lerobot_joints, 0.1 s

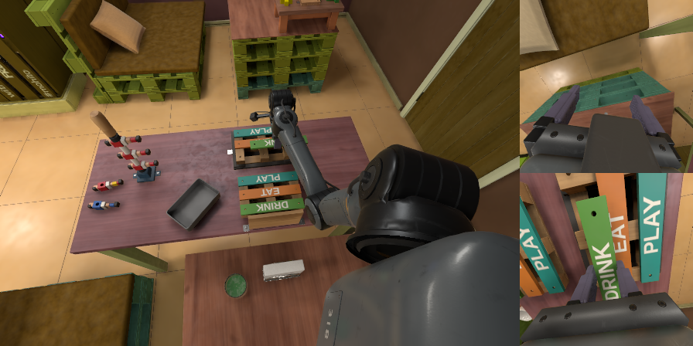R joints 5 12 49 93 15 -106 90, 305 -618 88, 0 0 -100, 44 -90 0, 37. L joints 32 0 0 68 3 -100 -2, 608 251 111, 0 0 -100, 0 -100 0, 94. Torso joints 472. Base. Head -71 60. Camera 182 -62 828, 16 -47 -87, -94 -33 0
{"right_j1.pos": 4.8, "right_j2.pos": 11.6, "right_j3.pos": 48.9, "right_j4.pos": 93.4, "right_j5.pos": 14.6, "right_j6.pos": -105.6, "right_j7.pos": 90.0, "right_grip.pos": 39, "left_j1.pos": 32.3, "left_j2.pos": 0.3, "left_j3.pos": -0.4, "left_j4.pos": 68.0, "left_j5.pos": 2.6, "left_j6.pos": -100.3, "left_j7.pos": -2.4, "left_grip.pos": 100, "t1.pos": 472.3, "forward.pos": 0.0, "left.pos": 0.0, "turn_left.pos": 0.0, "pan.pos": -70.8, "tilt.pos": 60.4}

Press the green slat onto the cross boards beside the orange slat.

{"right_j1.pos": 4.7, "right_j2.pos": 11.0, "right_j3.pos": 46.6, "right_j4.pos": 94.2, "right_j5.pos": 15.3, "right_j6.pos": -105.8, "right_j7.pos": 91.7, "right_grip.pos": 14, "left_j1.pos": 32.3, "left_j2.pos": 0.3, "left_j3.pos": -0.3, "left_j4.pos": 68.0, "left_j5.pos": 2.6, "left_j6.pos": -100.3, "left_j7.pos": -2.4, "left_grip.pos": 100, "t1.pos": 472.3, "forward.pos": 0.0, "left.pos": 0.0, "turn_left.pos": 0.0, "pan.pos": -70.7, "tilt.pos": 60.4}
